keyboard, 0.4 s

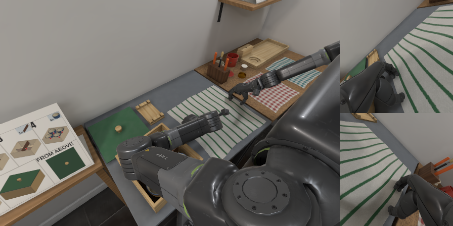R 377 677 684, 0 100 0, -76 0 65, 49, tips 15 14 124, 24 79 125, 6 79 125, -10 40 66, -22 39 60. L 103 677 474, 0 100 0, 54 0 -84, 49, tips 15 -14 124, 24 -79 125, 6 -79 125, -10 -40 66, -21 -39 60. Base. Camera 692, -1 75 66, 100 2 0

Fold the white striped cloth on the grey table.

R> d4 s4 x14 thumb 0 1 0 index 0 -4 0 middle 0 -3 0 L> d3 s5 x14 thumb 1 -2 0 index 0 4 0 middle 0 3 0
